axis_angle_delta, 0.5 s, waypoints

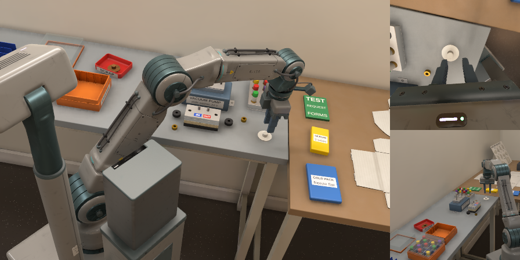R -137 -528 65, 0 1 -100, -76 65 0, 29. Base. Camera -530 353 931, 43 -56 -70, -73 -67 9

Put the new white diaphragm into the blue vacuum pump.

position: 0.7 -1.0 -4.7; rotation: -0.69 0.72 0.04 0.2
base: 0.0 0.0 0.0
